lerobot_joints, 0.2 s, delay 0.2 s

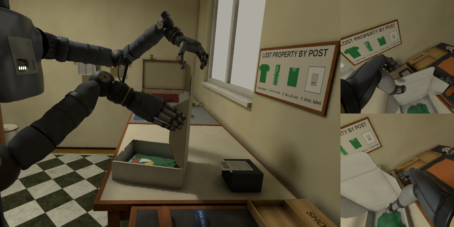R joints 31 24 -41 119 -1 -76 110, 584 -65 271, 53 62 -58, 76 -65 0, 96, tips 15 -12 123, 21 106 124, 4 106 125, -13 107 122, -28 102 103. L joints 79 33 -53 81 71 -68 38, 680 103 430, 5 -45 -89, -97 18 -14, 57, tips 15 -9 125, 21 -83 126, 4 -81 125, -12 -82 121, -28 -83 109. Torso joints 740. Base. Camera 556 -754 442, 5 97 -23, 100 -4 5
{"right_j1.pos": 30.5, "right_j2.pos": 24.3, "right_j3.pos": -41.3, "right_j4.pos": 119.4, "right_j5.pos": -0.8, "right_j6.pos": -75.9, "right_j7.pos": 110.3, "right_grip.pos": 100, "right_thumb_x.pos": 14.8, "right_thumb_y.pos": -12.4, "right_thumb_z.pos": 122.9, "right_index_x.pos": 21.1, "right_index_y.pos": 106.0, "right_index_z.pos": 124.1, "right_middle_x.pos": 3.7, "right_middle_y.pos": 105.9, "right_middle_z.pos": 125.4, "right_ring_x.pos": -12.7, "right_ring_y.pos": 106.7, "right_ring_z.pos": 121.7, "right_little_x.pos": -27.6, "right_little_y.pos": 102.0, "right_little_z.pos": 103.5, "left_j1.pos": 79.0, "left_j2.pos": 32.8, "left_j3.pos": -52.7, "left_j4.pos": 81.2, "left_j5.pos": 70.7, "left_j6.pos": -67.6, "left_j7.pos": 37.7, "left_grip.pos": 60, "left_thumb_x.pos": 15.2, "left_thumb_y.pos": -9.5, "left_thumb_z.pos": 124.7, "left_index_x.pos": 20.8, "left_index_y.pos": -82.5, "left_index_z.pos": 125.7, "left_middle_x.pos": 4.2, "left_middle_y.pos": -80.8, "left_middle_z.pos": 125.5, "left_ring_x.pos": -12.5, "left_ring_y.pos": -81.6, "left_ring_z.pos": 121.5, "left_little_x.pos": -27.6, "left_little_y.pos": -83.0, "left_little_z.pos": 109.1, "t1.pos": 740.2, "forward.pos": 0.0, "left.pos": 0.0, "turn_left.pos": 0.0}

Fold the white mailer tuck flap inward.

{"right_j1.pos": 30.5, "right_j2.pos": 24.3, "right_j3.pos": -41.3, "right_j4.pos": 119.4, "right_j5.pos": -0.7, "right_j6.pos": -75.8, "right_j7.pos": 110.3, "right_grip.pos": 100, "right_thumb_x.pos": 14.9, "right_thumb_y.pos": -12.5, "right_thumb_z.pos": 123.1, "right_index_x.pos": 21.0, "right_index_y.pos": 105.4, "right_index_z.pos": 124.3, "right_middle_x.pos": 3.8, "right_middle_y.pos": 106.1, "right_middle_z.pos": 125.4, "right_ring_x.pos": -12.6, "right_ring_y.pos": 106.6, "right_ring_z.pos": 121.7, "right_little_x.pos": -28.1, "right_little_y.pos": 104.5, "right_little_z.pos": 102.0, "left_j1.pos": 79.4, "left_j2.pos": 30.7, "left_j3.pos": -53.5, "left_j4.pos": 77.8, "left_j5.pos": 71.1, "left_j6.pos": -67.9, "left_j7.pos": 34.9, "left_grip.pos": 49, "left_thumb_x.pos": 15.3, "left_thumb_y.pos": -14.6, "left_thumb_z.pos": 124.7, "left_index_x.pos": 20.8, "left_index_y.pos": -77.3, "left_index_z.pos": 125.7, "left_middle_x.pos": 4.2, "left_middle_y.pos": -77.5, "left_middle_z.pos": 125.5, "left_ring_x.pos": -12.4, "left_ring_y.pos": -78.0, "left_ring_z.pos": 121.5, "left_little_x.pos": -27.6, "left_little_y.pos": -79.5, "left_little_z.pos": 109.1, "t1.pos": 740.2, "forward.pos": 0.0, "left.pos": 0.0, "turn_left.pos": 0.0}
